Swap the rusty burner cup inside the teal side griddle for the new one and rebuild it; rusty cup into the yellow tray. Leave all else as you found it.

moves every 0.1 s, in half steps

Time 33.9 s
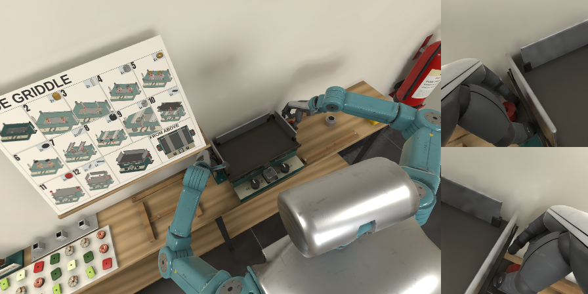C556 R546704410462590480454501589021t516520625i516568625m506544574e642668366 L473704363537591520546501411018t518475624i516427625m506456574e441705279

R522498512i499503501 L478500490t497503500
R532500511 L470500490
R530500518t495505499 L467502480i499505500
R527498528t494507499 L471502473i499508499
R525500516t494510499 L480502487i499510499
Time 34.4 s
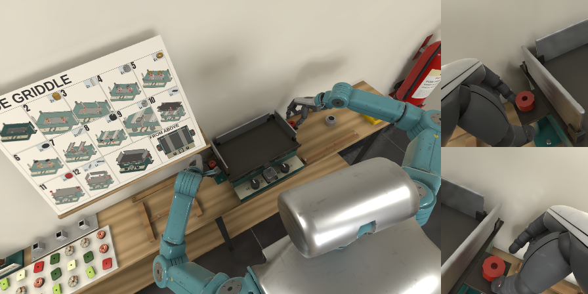C556 R553704414462591480454500589024t514518625i515571626m506544574e644668364 L466704359537591520546500411022t516478624i515425626m506456574e438704274

R521500486t498511499 L482500518i500510499
R516500470t500505499 L485500529i500505499
Rt502499500 L492500517i501499500
Li500497500
L498500501
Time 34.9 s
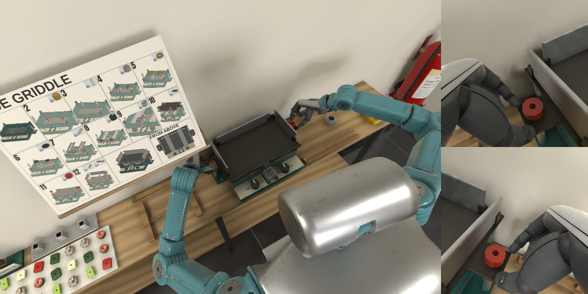C556 R556704410462590480454500589019t514524624i515571626m506544574e648667361 L463704363537591519546500411019t515478624i515430625m506456574e438703275

Rt501498500
hold
R501500496 L499500502
R507500479 L493500519
R513500467 L489500532499502498500
R502500477502500499500 L503498524
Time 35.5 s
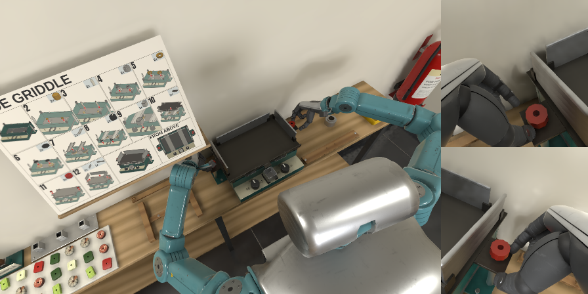C556 R557704406462591481454500589020t515522624i515571626m506544574e651666359 L462704366538591519546500411020t515478624i515429625m506456574e438703278

R481502491e490496509 L521500508
R469502492i500498499 L529500506
R466502485 L531502512
R469502473 L529502523t507495501
R472502477i502491499 L527500521t509492500
